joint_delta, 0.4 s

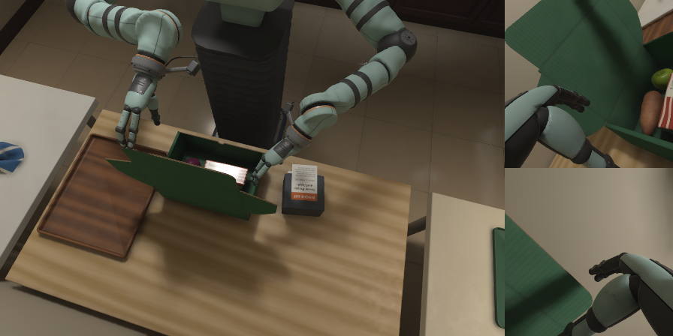R joints 83 29 -56 89 54 -105 105, 615 -19 376, 48 -4 -88, 88 -7 48, 81, tips 13 -10 103, 18 89 104, 3 89 105. L joints 43 63 -41 99 78 -47 22, 556 239 194, 22 -14 -97, -82 51 -26, 81, tips 13 10 103, 20 -89 104, 5 -89 105. Torso joints 349. Base. Camera 846 294 903, -37 -12 -92, -27 96 -2

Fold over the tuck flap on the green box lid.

R527421432298377732415500t500500500i500499500m500500500 L501501500503500498503500t500500500i500500500m500500500 T499 B500500500
